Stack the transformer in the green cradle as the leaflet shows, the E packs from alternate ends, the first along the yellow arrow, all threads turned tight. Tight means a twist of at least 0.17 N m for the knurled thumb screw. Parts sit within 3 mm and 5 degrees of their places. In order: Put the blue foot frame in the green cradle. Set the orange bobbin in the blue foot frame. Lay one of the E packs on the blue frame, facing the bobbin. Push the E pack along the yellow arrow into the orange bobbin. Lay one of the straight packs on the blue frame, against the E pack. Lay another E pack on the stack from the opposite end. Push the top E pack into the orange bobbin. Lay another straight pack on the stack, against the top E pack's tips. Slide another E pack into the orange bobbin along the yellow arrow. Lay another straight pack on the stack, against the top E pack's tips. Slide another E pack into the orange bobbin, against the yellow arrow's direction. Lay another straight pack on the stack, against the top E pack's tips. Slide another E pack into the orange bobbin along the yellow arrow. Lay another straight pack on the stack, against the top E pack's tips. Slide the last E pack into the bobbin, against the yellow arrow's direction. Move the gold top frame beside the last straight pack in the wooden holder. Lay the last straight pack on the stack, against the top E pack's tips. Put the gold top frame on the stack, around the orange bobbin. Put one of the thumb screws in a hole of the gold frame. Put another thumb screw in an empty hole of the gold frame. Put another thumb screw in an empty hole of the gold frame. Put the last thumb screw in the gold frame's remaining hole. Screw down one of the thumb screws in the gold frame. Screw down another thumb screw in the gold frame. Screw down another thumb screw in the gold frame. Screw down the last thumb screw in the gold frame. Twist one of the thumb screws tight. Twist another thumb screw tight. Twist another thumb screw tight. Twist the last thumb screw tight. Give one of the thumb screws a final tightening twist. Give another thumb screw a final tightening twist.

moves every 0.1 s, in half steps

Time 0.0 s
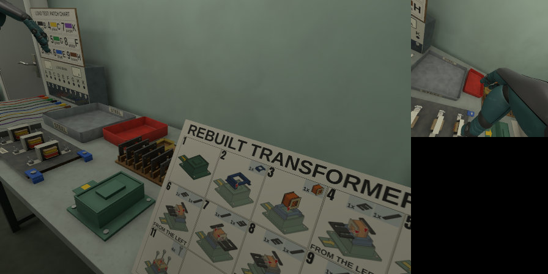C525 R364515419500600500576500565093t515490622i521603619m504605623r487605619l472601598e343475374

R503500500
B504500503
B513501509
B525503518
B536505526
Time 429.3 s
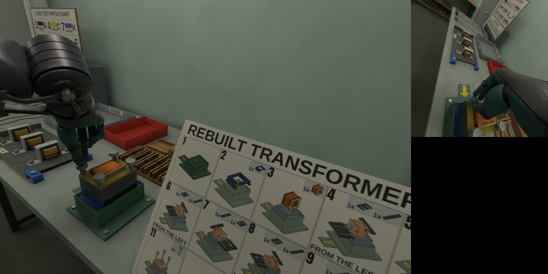C525 R437563348500600501458500591006t515537622i524558622m506558623r491531578l482533570e433513308

hold
R502508499
R502512499500508500500
R501510502500550500500
R500510500498594501500
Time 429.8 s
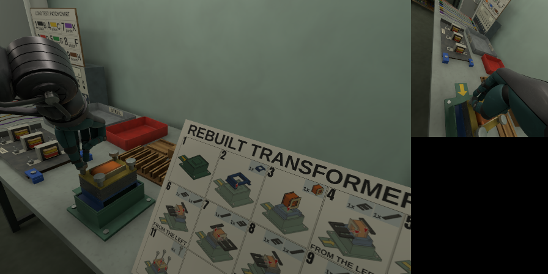C525 R437564348500600501483499599006t515537622i524558622m506557622r491531578l482533570e429514306

R499508498497612499500
R500510500497614499500m500501502
R500510500500610500500
R500510500500608500500
R498510501498608501500
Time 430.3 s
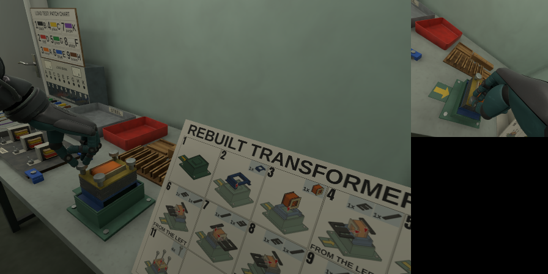C525 R436564348499600500577501564006t515537622i524558622m506557622r491531578l482533570e404514306

R499510503498610501500m500502502
R499510503497612499500
R499510503497614499500
R502510503500616500500m500503502
R502510503500616500500m500504502
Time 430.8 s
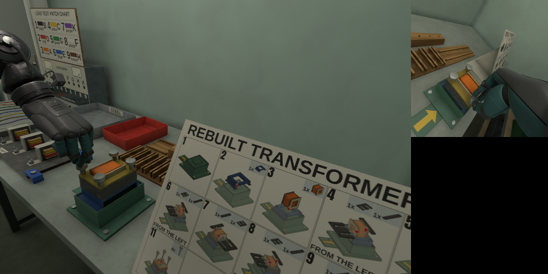C525 R436564348500600501592500462005t515537622i524558622m506556622r491531578l482533570e397514330

R502510503498616501500m500505503
R502510503499614503500
R502504503499580503500m500506503
R502498503498532501500
R501498502498474501500m500506502
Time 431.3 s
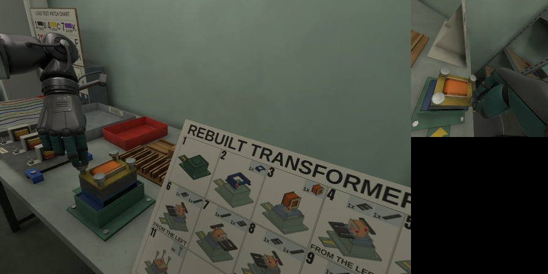C525 R436564349500600500550500414006t515537622i524558622m506559624r491531578l482533570e408513349

R502498499501420502500
R501500497501392502500
R501500497502386499500m500498499
R501500497502384499500m500496498
R501500497502384499500
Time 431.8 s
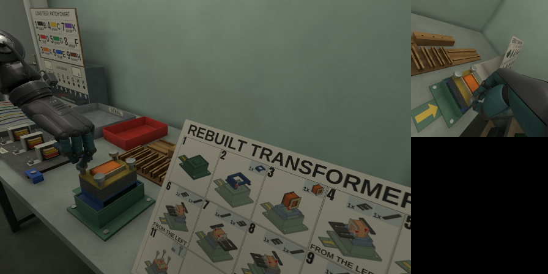C525 R436564349498600499600502498007t515537622i524558622m506559624r491531578l482533570e397513327

R502498499502386499500
R502498499503388498500
R502500499504390500500
R503500498503390501500
R506498499503390501500
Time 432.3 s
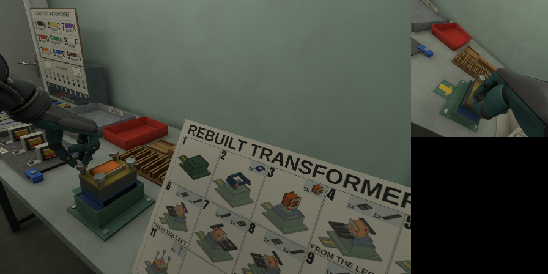C525 R436564348500600498550502587006t515537622i524558622m506558623r491531578l482533570e406513305

R507498500503388501500
R506498501503384501500
R504500502502384503500
R504502502502410503500
R506508501502458503500
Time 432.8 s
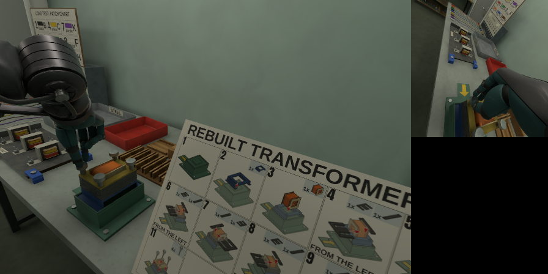C525 R437564348501600501459500591006t515537622i524558622m506558623r491531578l482533570e431513307

R503510501501516502500
R500510500498572501500
R500510500498606501500
R499510498498616501500
R499510498498614501500m500502502
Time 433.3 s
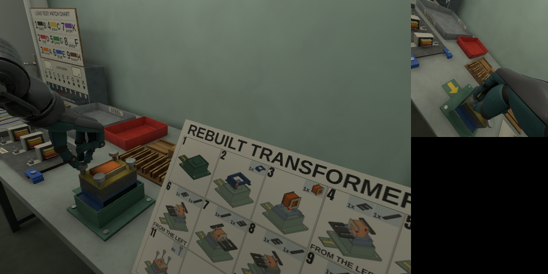C525 R437564348500600500526500597006t515537622i524558622m506558622r491531578l482533570e415514303

R500510500500608500500
R499510503500606500500
R499510503498608501500m501502502
R499510503498612501500
R500510504498614501500
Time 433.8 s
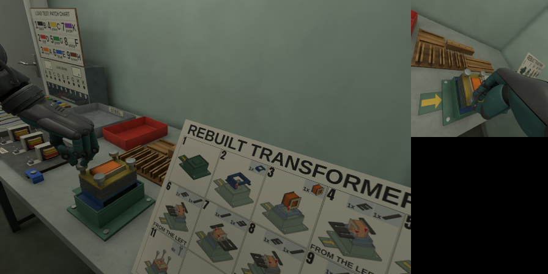C525 R436564348499600500599501516006t515537622i524558622m507557622r491531578l482533570e397514316

R502510503500616500500m500502502
R502510503500616500500
R502510503498616501500
R502510503499618503500m500504503
R502510503499602503500m500505503
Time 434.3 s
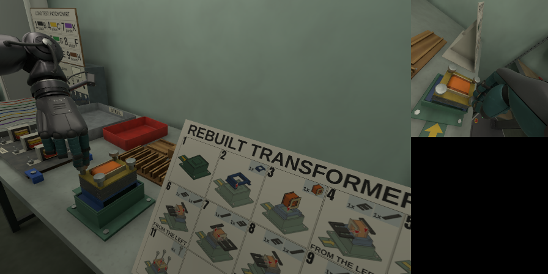C525 R436564348500600500560501420005t515537622i524558622m506556622r491531578l482533570e403514344

R502510503498558501500
R502510503
Rm500506503
Rm500507503
R500508504
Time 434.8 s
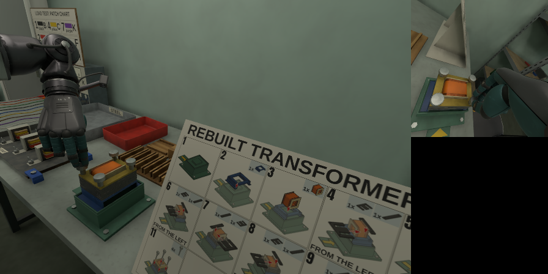C525 R436564349500600499547500412005t515537622i524558622m506556623r491531578l482533570e408514350

R499502503m500508503
R501498502501486502500
R502498499501442502500m500507502
R502500499502404499500m500502500
R499498498502388499500m500496498
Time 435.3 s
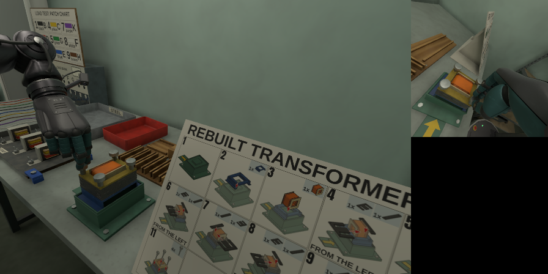C525 R436564349499600499584501446009t515537622i524558622m506563625r491531578l482533570e401513341

R499498498502384499500m500495498
R501500497502384499500
R502500499502386499500m500498499
R503500498503388501500
R503500498504390500500
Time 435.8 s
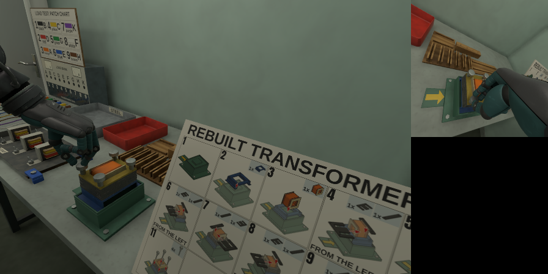C525 R436564348499600498587502550006t515537622i524558622m506558623r491531578l482533570e399513314

R503498498504392500500
R504498500503394501500
R507498500503392501500
R506500501503388501500
R504500502503386501500
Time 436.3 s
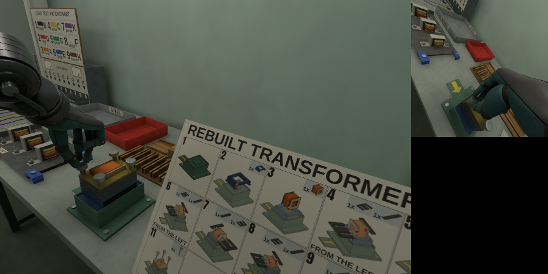C525 R436564348501600499500501600006t515537622i524558622m506558623r491531578l482533570e418513303

R506500501502390503500
R506504501502428503500
R503510501501478502500
R500510500499540503500
R500510500499590503500
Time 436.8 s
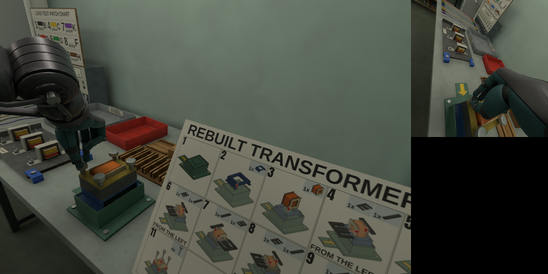C525 R437564348500600501481499598006t515537622i524558622m506557622r491531578l482533570e429514306

R499510498498612501500
R499510498498616501500m500502502
R500510500498612501500
R498510501500608500500
R498510501500606500500
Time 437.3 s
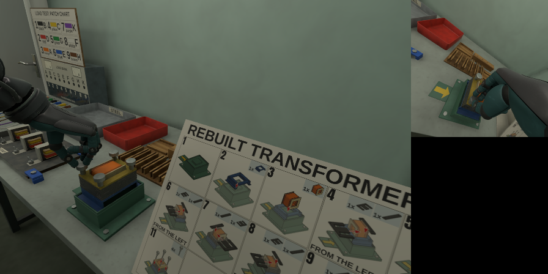C525 R436564348500600500576500565006t515537622i524558622m506558622r491531578l482533570e404514306

R499510503498608501500m501502502
R500510504498612501500
R500510504498616501500
R502510503500618500500m500502502
R502510503500616500500
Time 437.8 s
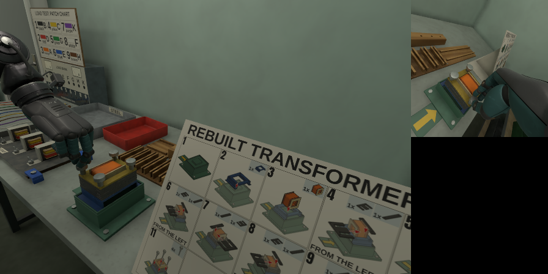C525 R436564348500600500593500464005t515537622i524558622m507556622r491531578l482533570e397514330

R500510504499616503500m500503502
R503510505499616503500m500504503
R503506505498586501500
R502498503498538501500m500505503
R501498502501480502500m500505502
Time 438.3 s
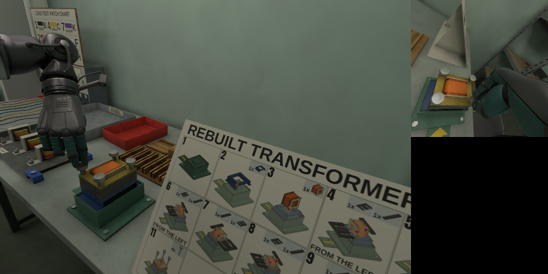C525 R436564349499600500550500413007t515537622i524558622m507559625r491531578l482533570e408514349

R502500499501424502500
R501498497500394500500m500500499
R499498498502386499500m500497498
R500500500502384499500
R502500499502384499500
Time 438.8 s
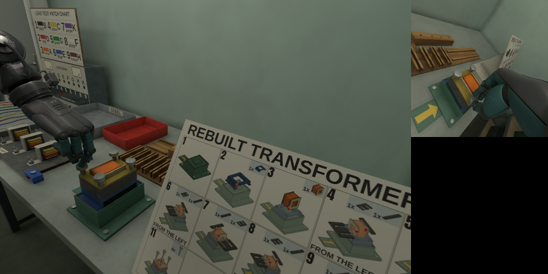C525 R436564349498600499600502497006t515537622i524558622m506559623r491531578l482533570e396513327

R502500499502386499500
R503500498504388500500
R503498498504392500500
R504498500504394500500
R506500499503394501500
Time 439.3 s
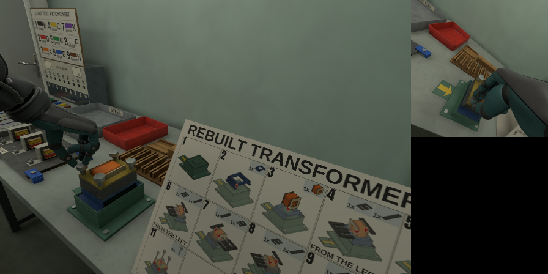C525 R436564348500600499553501585006t515537622i524558622m506558623r491531578l482533570e406513305

R507500500503390501500
R506498501503386501500
R504498502503384501500
R504498502502402503500
R506498501502448503500
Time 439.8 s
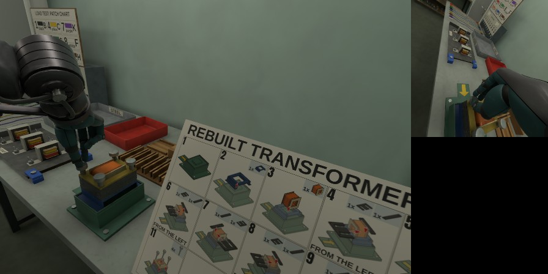C525 R437564348501600501460500592006t515537622i524558622m506558623r491531578l482533570e430513307

hold
hold
R501508502498500501500
R501514502498508501500
R501510502498550501500
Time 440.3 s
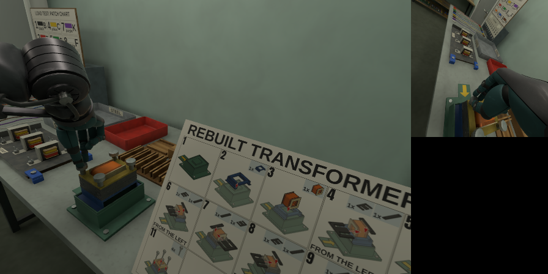C525 R437564348500600500465500594005t515537622i524558622m506557622r491531578l482533570e432514307

R502510499498594501500
R501510497500612500500m500502501
R499510498500614500500
R500510500498610501500m500502501
R500510500498608501500m500502502
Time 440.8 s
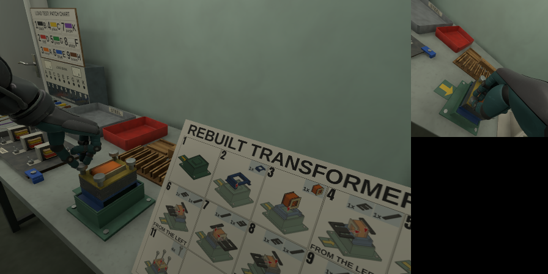C525 R436565348499600500563501578006t515537622i524558622m506557622r491531578l482533570e408514304

R499510503497608499500
R499510503497608499500
R499510503500612500500
R502510503500616500500m500504503
R502510503498616501500
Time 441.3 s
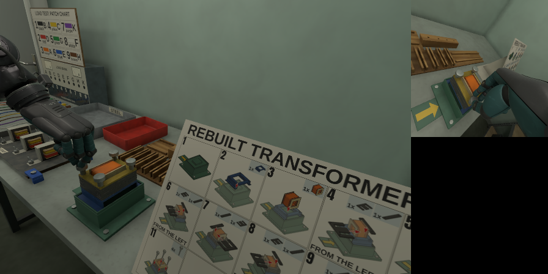C525 R436565348500600500599500483005t515537622i524558622m506556622r491531578l482533570e396514324

R502510503498616501500m500505503
R502510503498616501500m500506503
R502510503498614501500
R502504503498582501500m500507503
R502498503m500508503
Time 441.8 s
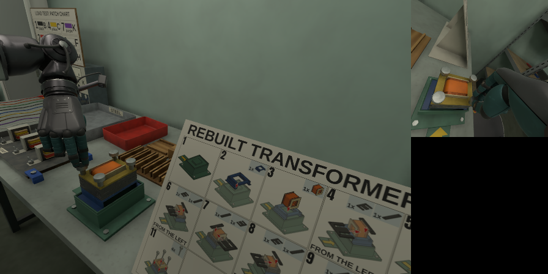C525 R436564349500600500548500412006t515537622i524558622m506557623r491531578l482533570e407514349

R502498499501472502500
R501498497501420502500
R501498497500392500500m500499499
R501498497502384499500m500496498
R501500497502384499500m500495498
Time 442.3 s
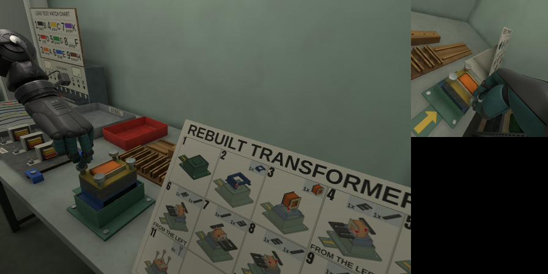C525 R436564349499600499597501477007t515537622i524558622m506561624r491531578l482533570e398513333

R501500497502384499500
R502500499502386499500
R502498499502388499500
R502498499503392501500
R503498498504394500500
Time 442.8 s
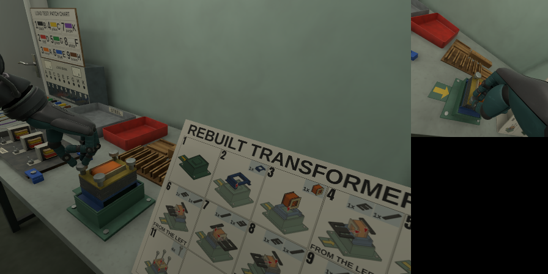C525 R436564348499600498567502574006t515537622i524558622m506558623r491531578l482533570e402513308

R506500499504394500500
R507500500503390501500
R506498501501386502500
R504498502501384502500
R504502502502406503500
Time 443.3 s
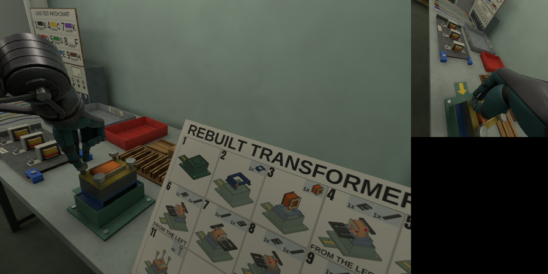C525 R437564348501600500470501595006t515537622i524558622m506558623r491531578l482533570e427513305

R506508501502452503500
R503510501501508502500
R500510500498566501500
R499510498498604501500
R499510498498616501500m500502501
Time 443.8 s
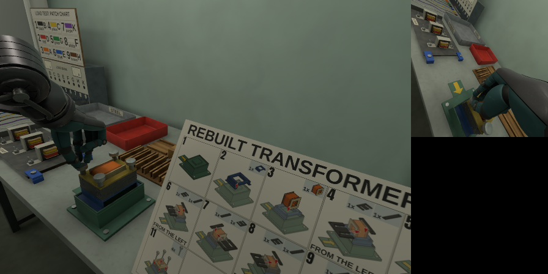C525 R437565348500600500513500599006t515537622i524558622m506558622r491531578l482533570e421514303

R499510498498614501500
R500510500500608500500m501501502
R498510501500606500500
R499510503498608501500
R499510503498610501500
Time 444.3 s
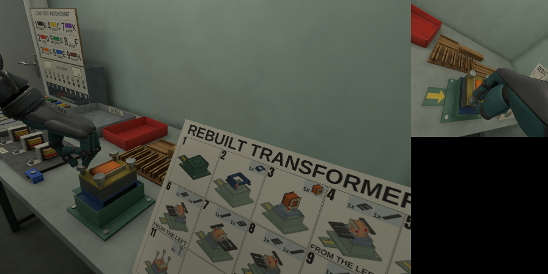C525 R436564348499600500592501539006t515537622i524558622m507558623r491531578l482533570e400514311

R500512504498614501500
R500510504498616501500
R500510504498616501500
R502510503498616501500m499502502
R502510503498616501500
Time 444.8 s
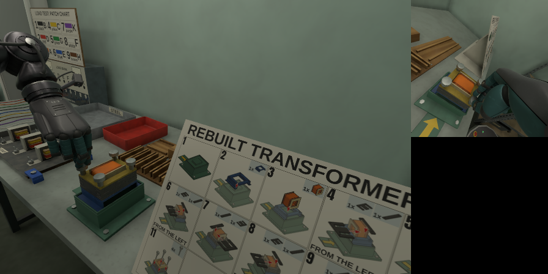C525 R436565348500600500577500436005t515537622i524558622m506556623r491531578l482533570e400514338

R502510503498606501500m499503502
R502510503498564501500m500504502
Rm500505502
hold
R499510503501500502500m500505502
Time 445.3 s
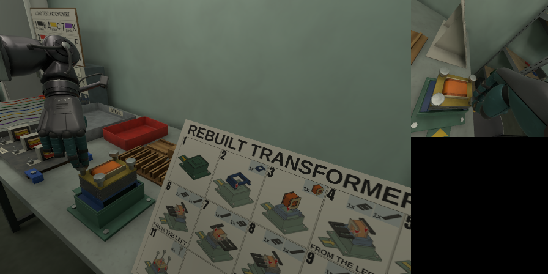C525 R436565349500600499547499412005t515537622i524558622m506556622r491531578l482533570e408514350

R499508503m500506502
R501502502
R501496502501490502500
R500496500501448502500m501505502
R500498500500406500500m501499500
